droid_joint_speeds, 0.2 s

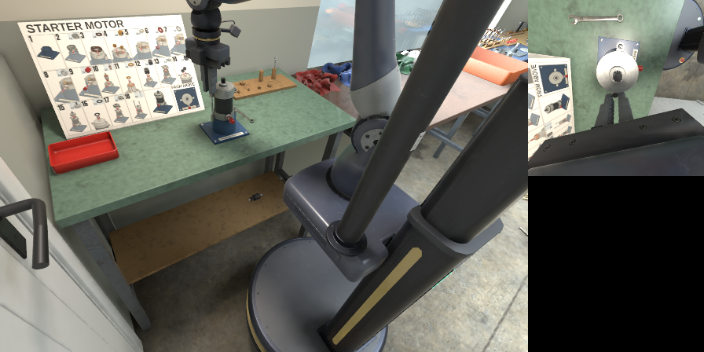R joints -34 29 80 0 71 98, 442 257 1006, 0 0 -100, -90 -43 1, 11. Torso joints 481. Base. Camera -227 519 1353, 59 -43 -69, -51 -85 9

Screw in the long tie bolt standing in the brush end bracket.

[0.01, 0.03, -0.05, 0.00, 0.02, 1.51, 0.95, 0.000, 0.000, 0.000, 0.00]
